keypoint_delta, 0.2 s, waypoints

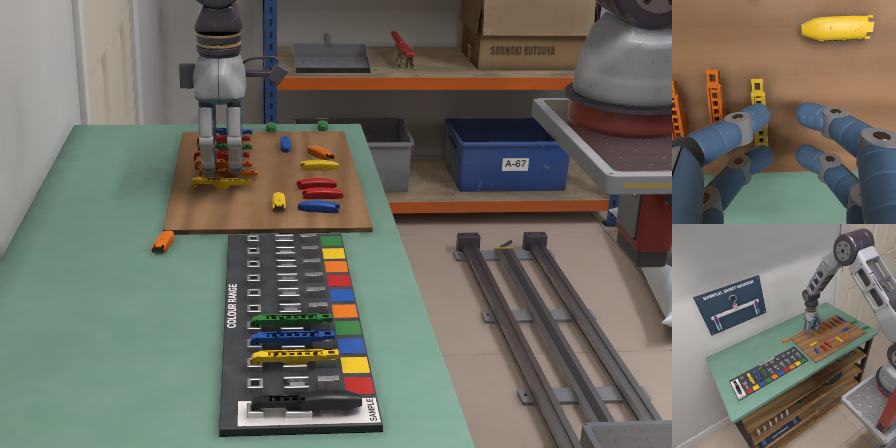R -147 453 1321, 1 100 0, 7 0 -100, 18, tips 18 -17 146, 18 17 146, -18 17 147, -18 -17 147. Base. Camera 511, 1 38 92, 100 -2 0

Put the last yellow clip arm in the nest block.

R495509521498500496498500505i500499500m500500500r500500500 B500500500
